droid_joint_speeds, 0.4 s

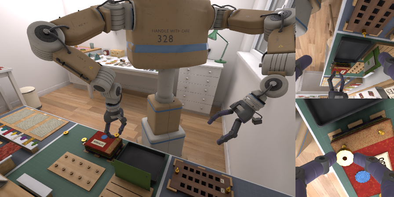R joints 70 55 -124 121 -48 -34 -149, 203 -333 84, 0 0 -100, 43 -90 0, 19, tips 0 -18 146, 0 18 146. L joints 88 9 -127 67 -27 37 -38, 414 35 195, -21 -53 -82, 93 -37 0, 95, tips 0 56 146, 0 -55 147. Torso joints 670. Base. Camera 735 -342 560, -84 26 -48, 29 96 1

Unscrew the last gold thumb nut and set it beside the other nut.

[-0.30, 0.77, 0.06, 0.18, 0.37, -0.10, 1.05, 0.97, 0.000, 0.000, 0.000, 0.000, 0.000, 0.000, 0.00, 0.00, 0.00, 0.00, 0.00, 0.00, 0.00, 0.25, 0.000, 0.000, 0.000, 0.000, 0.000, 0.000, 0.000, 0.000, 0.000, 0.000]
